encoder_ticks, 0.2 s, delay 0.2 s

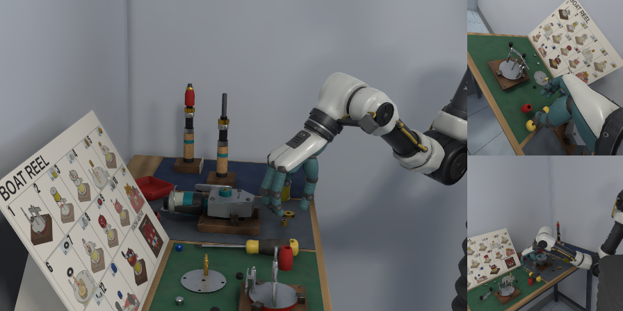R joints 13 8 111 -1 -87 14, 486 -288 927, 0 0 -100, 97 -24 0, 39, tips 15 20 125, 24 74 125, 6 74 125, -10 40 66, -22 39 59. Torso joints 396. Base. Camera 1191 400 1334, -60 -73 -31, -78 62 4
2197,2135,3310,2033,1054,2207,39,15,20,125,24,74,125,6,74,125,-10,40,66,-22,39,59,396,0,0,2048

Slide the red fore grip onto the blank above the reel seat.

2146,2198,3263,2159,1166,2124,39,15,20,125,24,74,125,6,74,125,-10,40,66,-21,39,60,396,0,0,2048
